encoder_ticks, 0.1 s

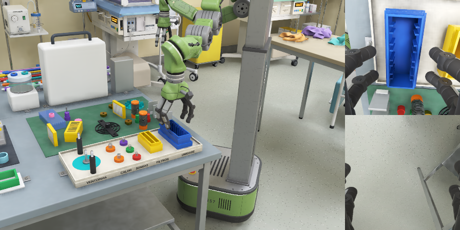R joints 0 -30 82 62 117 152 27, 443 -193 118, 0 0 -100, 1 100 0, 126, tips 18 -74 147, 18 74 147, -18 74 147, -18 -74 147. L joints 91 26 43 33 131 130 -88, 69 740 93, -2 -4 -100, 63 77 -4, 66, tips 18 41 147, 18 -41 147, -18 -41 147, -18 41 147. Torso joints 695. Base. Camera -262 1825 650, 27 -86 -43, -95 -31 3
2044,1703,2981,2759,3374,3777,2360,126,18,-74,147,18,74,147,-18,74,147,-18,-74,147,3080,2343,2535,2424,3544,3532,1051,66,18,41,147,18,-41,147,-18,-41,147,-18,41,147,695,0,0,2048

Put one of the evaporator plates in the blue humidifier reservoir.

2045,1704,2981,2758,3375,3777,2359,126,18,-74,147,18,74,147,-18,74,147,-18,-74,147,3068,2268,2601,2477,3492,3616,1174,44,18,29,147,18,-29,147,-18,-29,147,-18,29,147,695,0,0,2048
